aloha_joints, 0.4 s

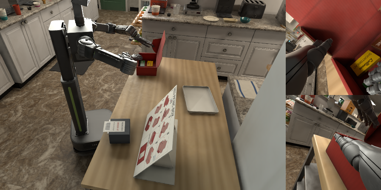R joints 76 38 -108 125 6 -45 97, 435 26 909, 13 40 -91, 81 48 33, 26, tips 47 87 63, 23 123 78, 4 129 85, -15 120 84, -33 103 72. L joints 61 41 -63 114 40 -68 45, 551 81 995, 19 -9 -98, -90 39 -21, 26, tips 47 -87 63, 23 -122 77, 4 -130 85, -15 -121 82, -33 -104 71. Torso joints 732. Base. Camera 133 -1424 1757, 20 75 -63, 97 -24 3
[1.066, 0.721, -1.104, 1.998, 0.695, -1.180, 0.780, 0.32, 0.047, -0.087, 0.063, 0.023, -0.122, 0.077, 0.004, -0.130, 0.085, -0.015, -0.121, 0.082, -0.033, -0.104, 0.071, 1.335, 0.670, -1.891, 2.173, 0.098, -0.778, 1.689, 0.33, 0.047, 0.087, 0.063, 0.023, 0.123, 0.078, 0.004, 0.129, 0.085, -0.015, 0.120, 0.084, -0.033, 0.103, 0.072, 0.732, 0.000, 0.000, 0.000]

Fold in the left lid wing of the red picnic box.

[1.072, 0.826, -1.114, 2.035, 0.807, -1.074, 0.657, 0.33, 0.047, -0.087, 0.063, 0.021, -0.121, 0.080, 0.018, -0.132, 0.081, -0.015, -0.121, 0.082, -0.033, -0.104, 0.071, 1.341, 0.661, -1.903, 2.156, 0.125, -0.752, 1.681, 0.13, 0.047, 0.087, 0.063, 0.026, 0.112, 0.090, 0.004, 0.129, 0.085, -0.015, 0.121, 0.082, -0.033, 0.102, 0.072, 0.732, 0.000, 0.000, 0.000]
